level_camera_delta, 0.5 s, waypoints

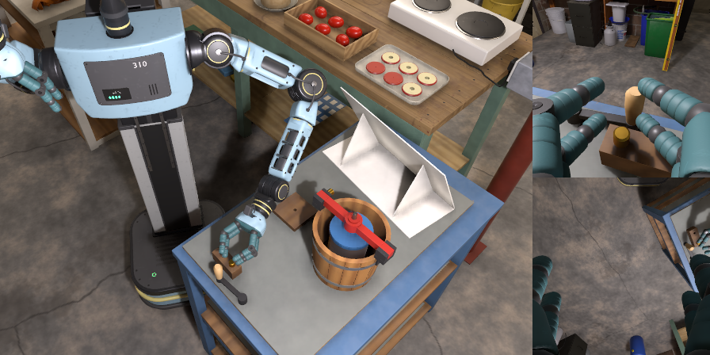R -478 607 687, 0 100 0, 98 0 20, 112, tips 19 -66 131, 19 66 131, -19 66 131, -19 -66 131. L -98 1095 637, -52 27 -81, -84 -1 54, 27, tips 19 22 131, 19 -22 131, -19 -21 131, -19 22 131. Base. Camera 1199, 0 77 64, 100 0 0

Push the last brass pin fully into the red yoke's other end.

R500500500500500500500 L498526500498503500501t500501499i500500500m500500500r500500500 B500500500
